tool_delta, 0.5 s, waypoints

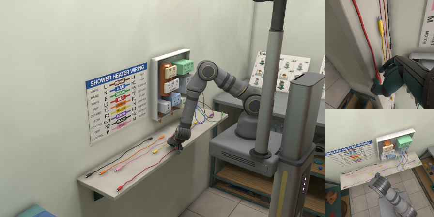R 81 834 1547, 37 81 46, -78 0 63, 12, tips 14 22 90, 14 57 92, 5 36 62. Base. Camera 835, 0 37 93, 100 -1 0

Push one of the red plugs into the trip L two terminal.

R501500501500500500493t501505500i501494500m500500500 B500500500
